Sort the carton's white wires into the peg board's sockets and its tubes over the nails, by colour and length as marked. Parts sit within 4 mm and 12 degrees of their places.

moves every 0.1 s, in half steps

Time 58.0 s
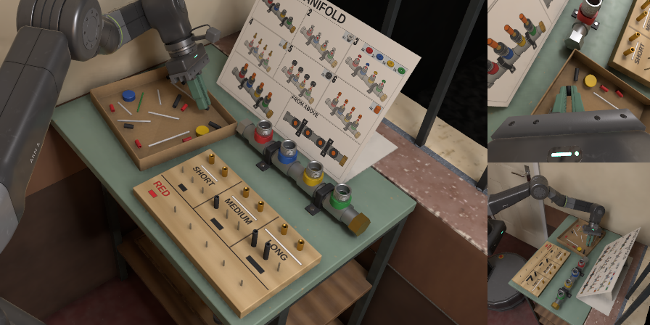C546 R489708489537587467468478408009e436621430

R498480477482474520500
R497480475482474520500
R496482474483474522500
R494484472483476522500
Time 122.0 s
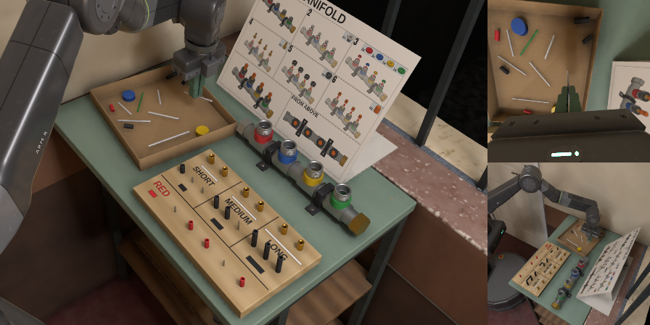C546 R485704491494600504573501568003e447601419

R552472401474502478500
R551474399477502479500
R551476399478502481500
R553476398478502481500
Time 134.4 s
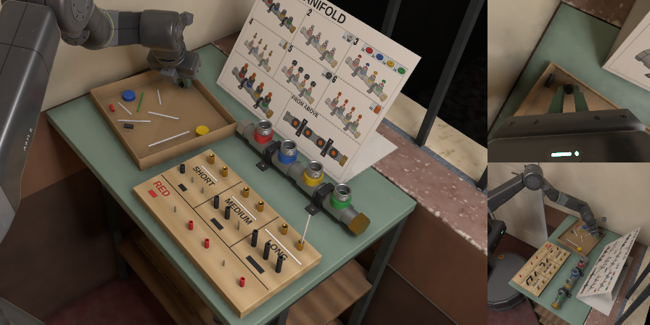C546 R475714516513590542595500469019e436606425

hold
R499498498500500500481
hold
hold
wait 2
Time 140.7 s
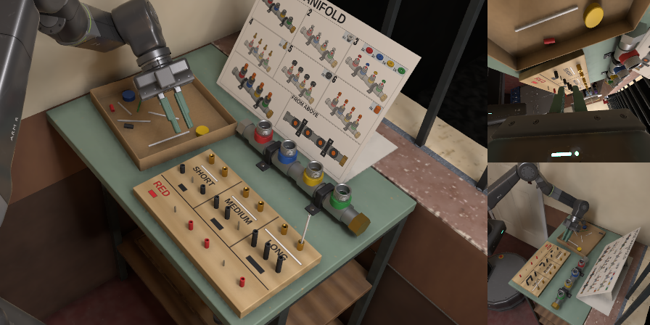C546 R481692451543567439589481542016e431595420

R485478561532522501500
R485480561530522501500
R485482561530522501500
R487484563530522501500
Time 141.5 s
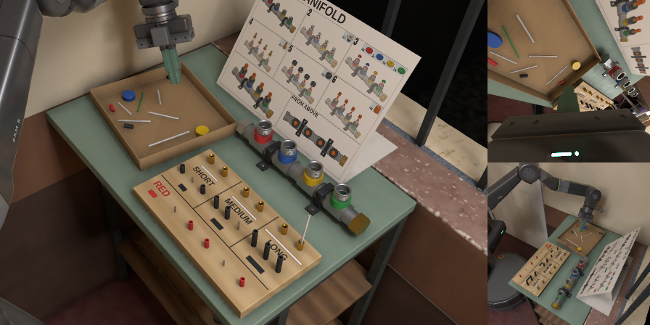C546 R474686480523590464597474497000e431597421

R491496561529524504500
R490496559529524504500
R490500557528524506500
R492502557528524506500
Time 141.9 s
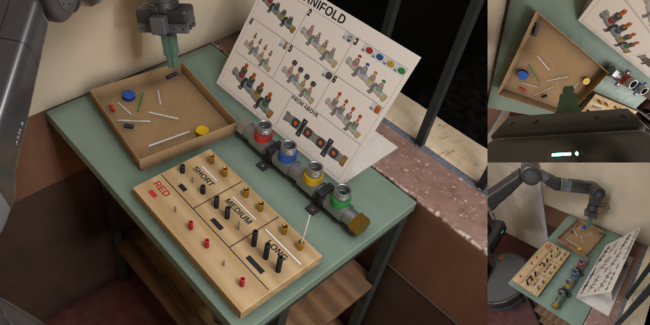C546 R472686496514598483594482471000e432600423

R493504554528524506500
R492506552529524508500
R493510550527526509500
R494512547527526509500
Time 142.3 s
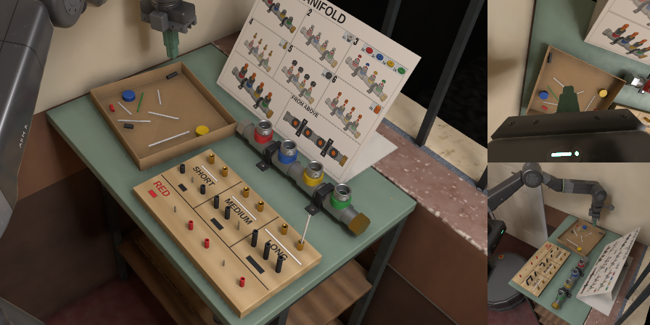C546 R470688508506600501587495451000e434603424

R493514543527524509500
R495516538528524511500
R496520536526524512500
R498522533526524512500
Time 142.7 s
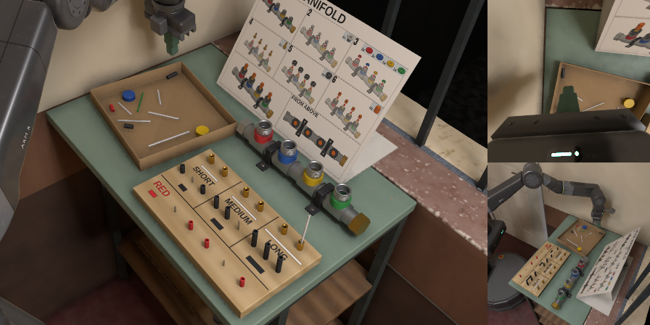C546 R469692517500598520576513436000e435604424

R497526527527526513500
R500528522527526513500
R500532517525524514500
R498534511522522513500
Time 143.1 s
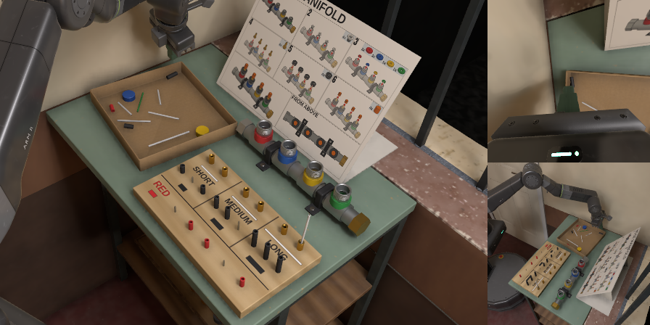C546 R469700522496592539560533427000e437603423

R498536507517516511500
R499534503511510506500
R500522500505504502500
hold
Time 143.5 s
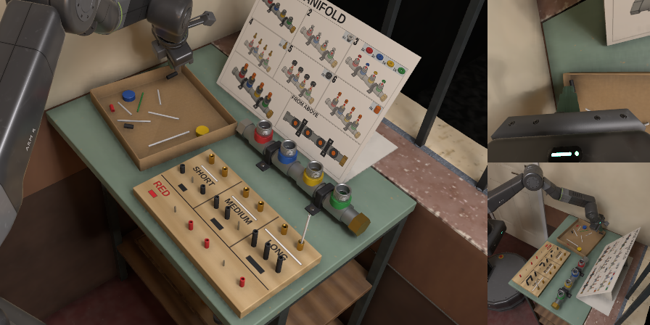C546 R468706523495589545554541426000e438605424

R501498497
hold
hold
R499504498501498491500
R500508500501496480500
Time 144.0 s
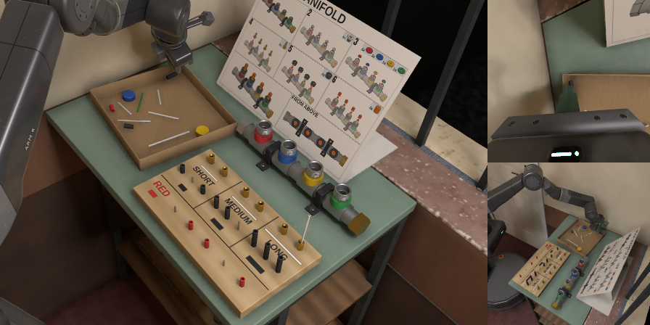C546 R469706523497589545555539427000e437605424

R500510500502494476500
R499510498499494475500
R501510497499496475500
R500510500502496478500
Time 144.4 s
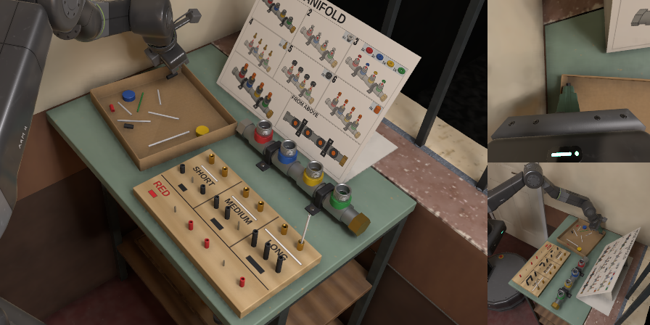C546 R469709523514588546566526429000e432605425

R499514498501496487500
R499518498
R501516497
R501508497
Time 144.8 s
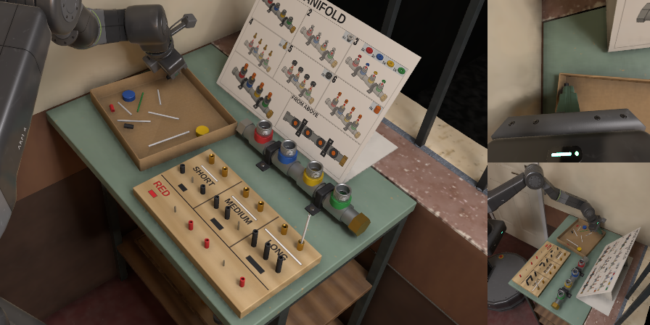C546 R469713523516587546567524430000e431608426

R502500495
R506500493
R507500491
R507500491
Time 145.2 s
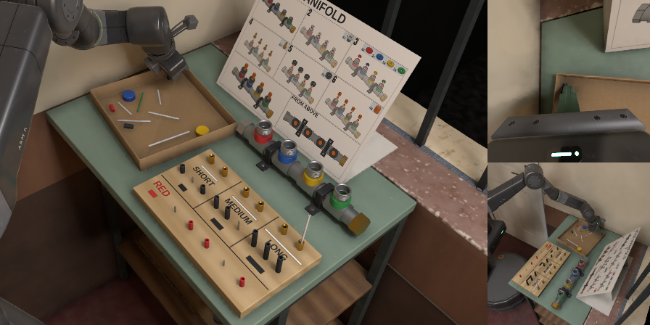C546 R470713522516587546568524430000e432607426

R504494494
R501484497
R499468498
R497458499
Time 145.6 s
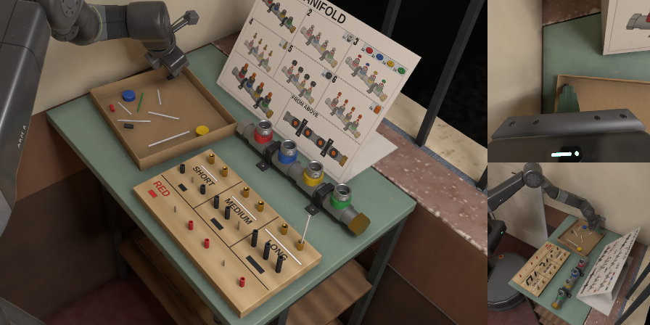C546 R470709522516587546567524430000e432605425

R496466501
R495484504
R496496501
hold
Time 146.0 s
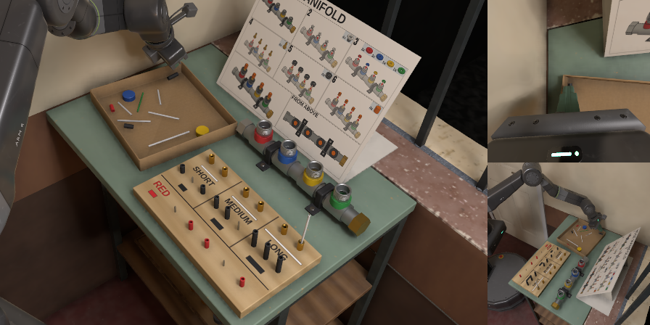C546 R469706523516587546567524430000e431603424

hold
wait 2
R497512503
R496526506
R497528503
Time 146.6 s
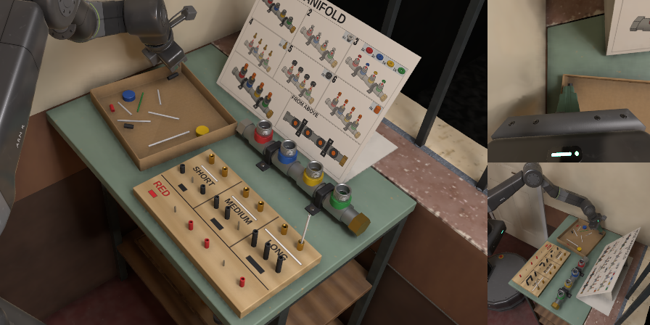C546 R469708523516587546567524430000e431605425

R497522499
R499514498
R501506497
R507502491
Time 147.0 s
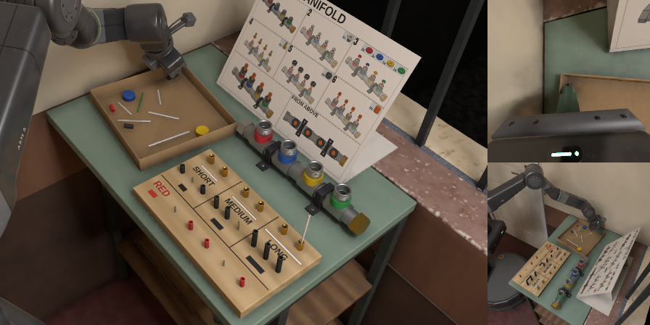C546 R468712524516587546567524430000e431608426

R513502482
R516504481
R515502484500502500500
R510496488
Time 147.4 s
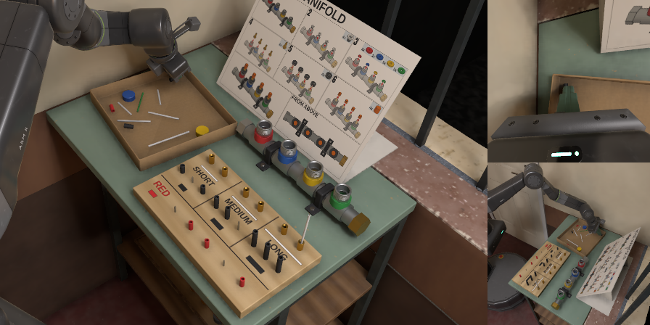C546 R471713521517587546567524430000e433606425

R504486494499500498516
R499478498499500492500
R497472499501502485500
R497470499500502478500
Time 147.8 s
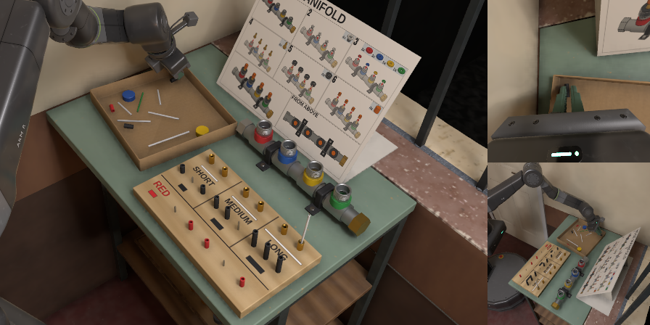C546 R472709520522586546568520429016e431603424

R496472500500502472500
R494484500499504470500
R494496500500504472500
R497504499500502478500
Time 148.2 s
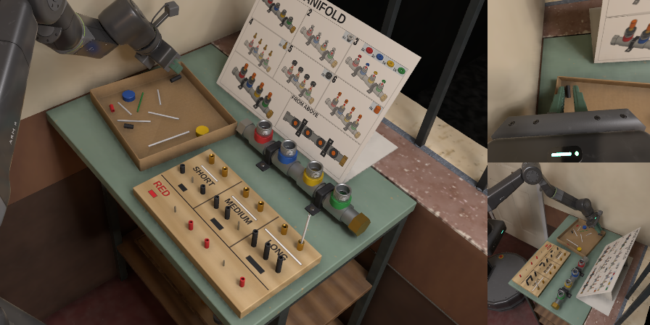C546 R470706520541580544569505428016e427603425

R497506499501500485500
hold
R501500497501500497500
hold
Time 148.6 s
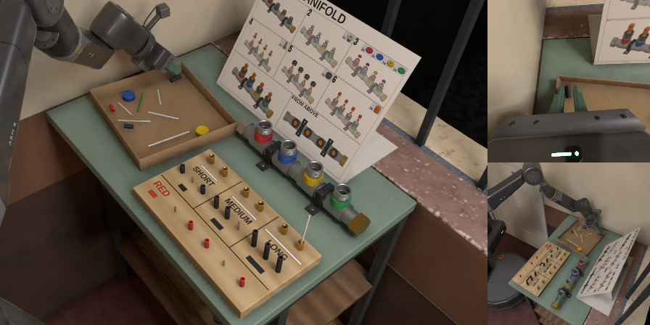C546 R470707520547577544569500428016e426605426

R501498497
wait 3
R499496498
hold
hold
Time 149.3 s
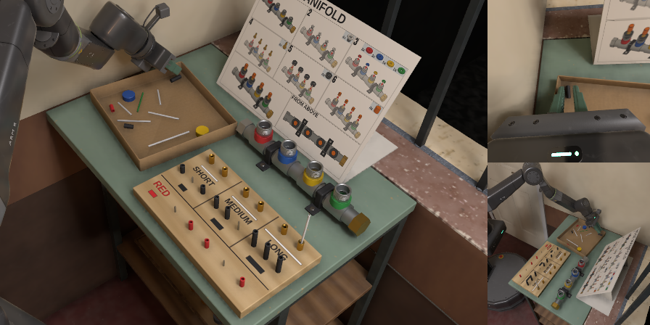C546 R470707521547577544569500428016e426604426

hold
R500514500
R498528501500498500500
R500530500
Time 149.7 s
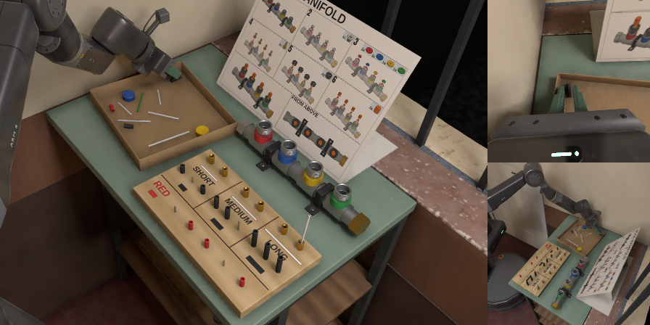C546 R470711521546577545570500428016e426607427

R501522497
R501514497
R499508498
R499502498
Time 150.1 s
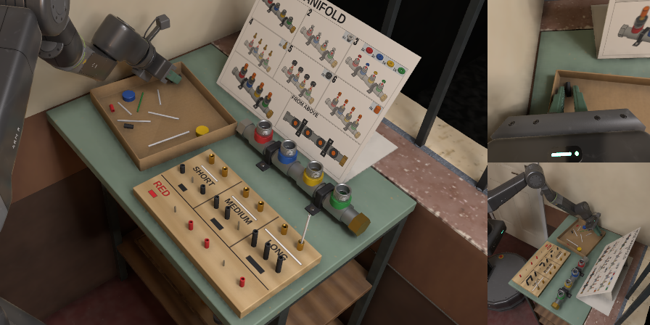C546 R470714521546577545570500428016e427610428

hold
R501498497
R501498497500500500484
hold
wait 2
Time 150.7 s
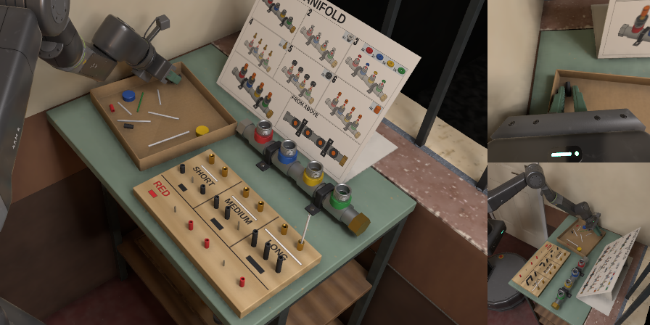C546 R470714521546577545570500428009e427610428

hold
hold
R501496497
R502490495499500503500
R503484492495500504500
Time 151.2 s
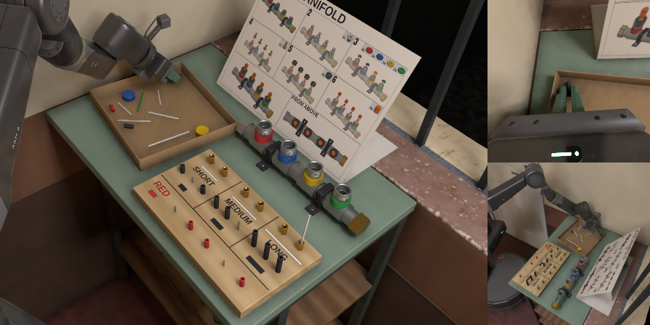C546 R470713521545578544570500428009e427609428

R505478485488498509500
R508476476483496513500
R515472460479496517500
R518470442474496521500
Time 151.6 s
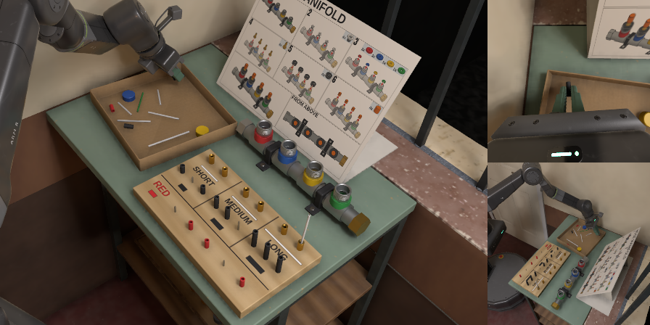C546 R473708514536587534572498430009e428603425

R522468423470496522500
R528468410470494522500
R533470400470494522500
R537474394472496521500
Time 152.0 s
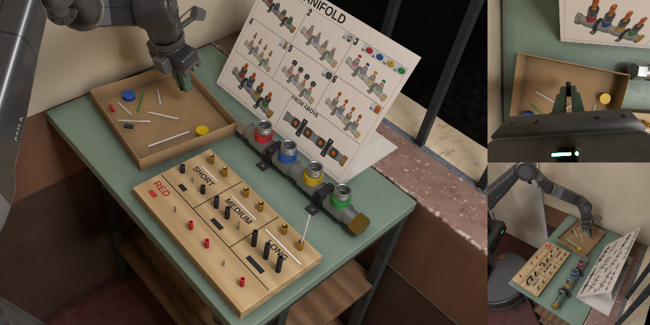C546 R479701494519597515576495435009e434593418

R537478394473496519500
R536478392475496518500
R536480392475496518500
R538484391475496518500
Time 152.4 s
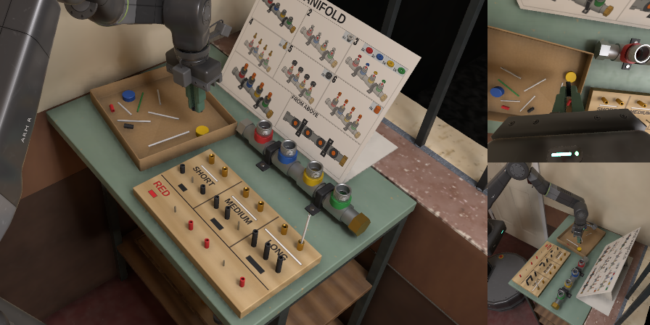C546 R486697471505600498579495438009e443585410

R538486391474496516500
R537486390474496516500
R537488390474496516500
R537492390474496516500
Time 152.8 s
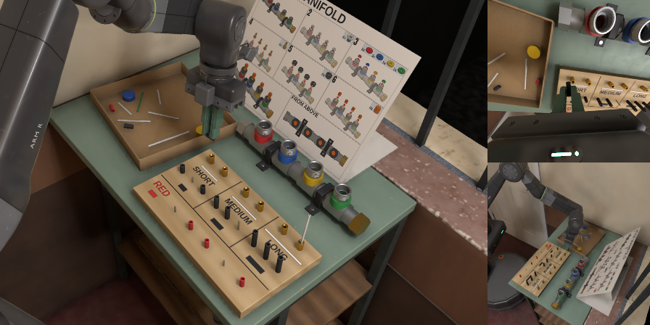C546 R494695448492598479581494442009e452581404

R537492390475496518500
R537492390473496519500
R537496390471496520500
R536500392469496520500
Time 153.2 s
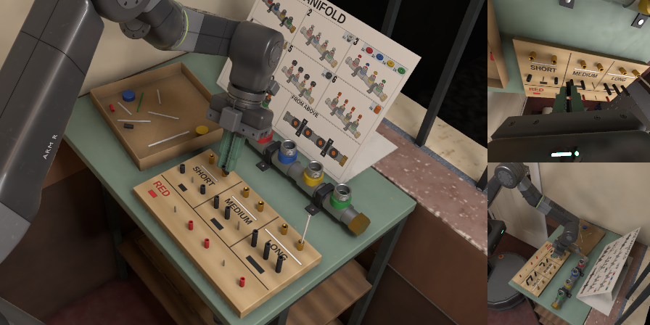C546 R502694424478589461584496446009e461582399

R533504402469494520500
R527506415469494520500
R521510432469494520500
R517512449469494520500
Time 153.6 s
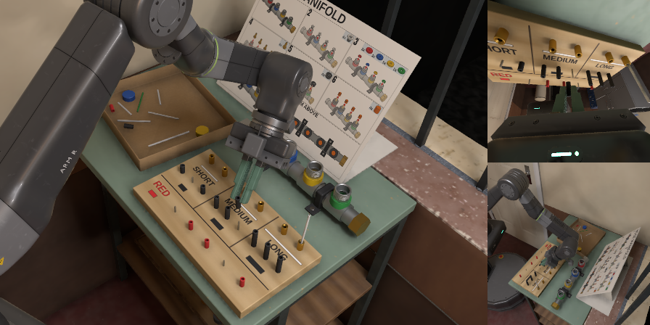C546 R508696408467574441587499450009e471590399

R509512469474496516500
R505512485483498511500
R500506494491498505500
hold
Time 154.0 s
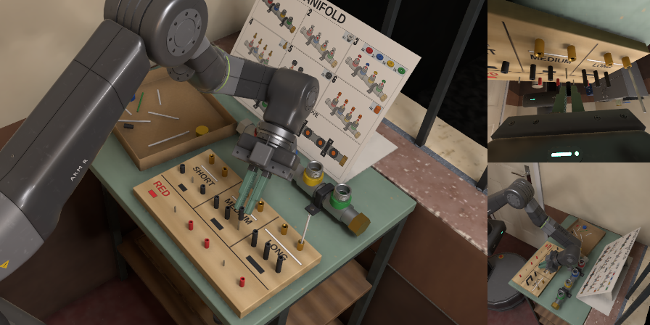C546 R510698405463564432588500452009e476599402

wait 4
R497500499
hold
R496500501
hold
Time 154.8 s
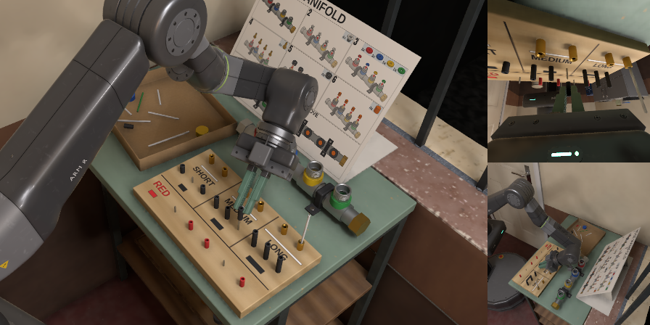C546 R509698405463564433588500452009e476599402

hold
hold
R499500496
R497504497
R497510497
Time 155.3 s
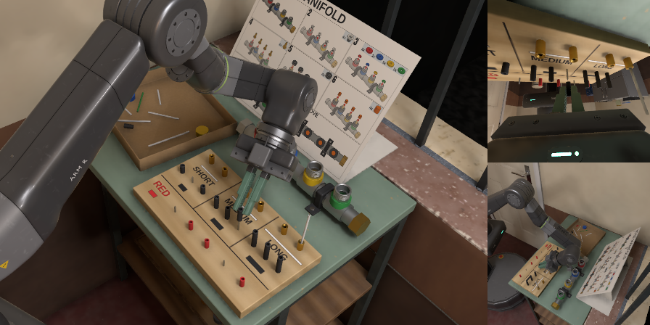C546 R509699405463564433588500452009e476599402

R497516499
R499522498
R499524498
R497522499
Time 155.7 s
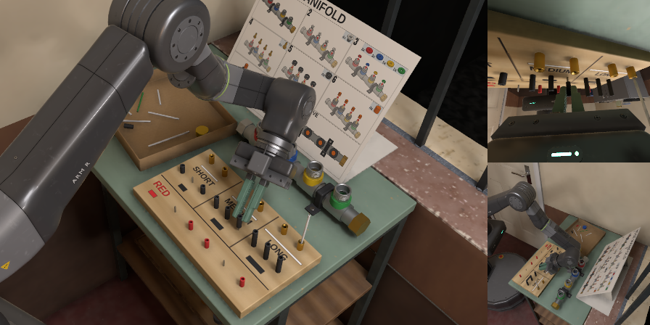C546 R509704405463564432588500452009e477602403

R497516499500500500510
R498508501
hold
hold
